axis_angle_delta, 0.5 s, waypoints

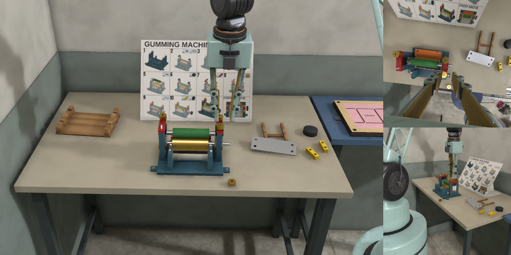R 384 -524 1008, 0 -1 -100, -100 1 0, 33. Base. Camera 468 509 1627, 1 -84 -55, -100 -2 1

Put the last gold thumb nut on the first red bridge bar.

position: -1.2 5.1 0.1; rotation: 0.01 0.00 1.00 41.9; gripper: 3.6
base: 0.0 0.0 0.0
